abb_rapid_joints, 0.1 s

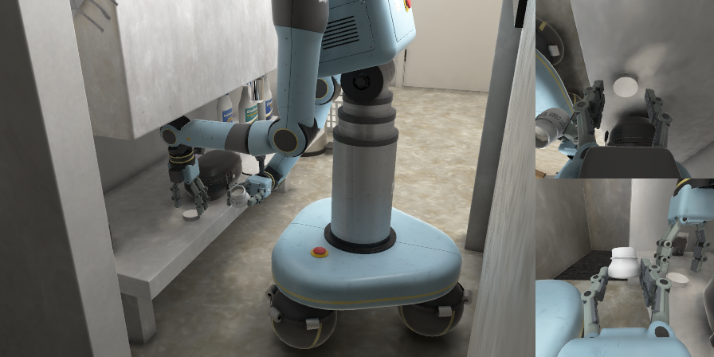R joints 25 -10 23 89 -85 29, 314 104 51, 0 100 9, 100 0 6, 50. L joints 16 -8 89 -1 -89 90, 438 163 36, 0 -12 -99, 100 0 0, 65. Torso joints 151. Camera -270 1203 657, 38 -83 -40, -91 -40 -3
T_ROB_R: MoveAbsJ [24.8,-10.4,23.1,88.6,-85.1,28.6], vmax, fine, tool0;
T_ROB_R: g_MoveTo 50.3;
T_ROB_L: MoveAbsJ [15.9,-7.7,89.2,-0.8,-89.0,90.0], vmax, fine, tool0;
T_ROB_L: g_MoveTo 65.5;
Set_torso [150.6];

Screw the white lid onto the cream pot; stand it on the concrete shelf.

T_ROB_R: MoveAbsJ [24.8,-10.4,23.0,88.6,-85.1,28.5], vmax, fine, tool0;
T_ROB_R: g_MoveTo 39.8;
T_ROB_L: MoveAbsJ [16.6,-7.6,84.5,-0.6,-84.8,90.1], vmax, fine, tool0;
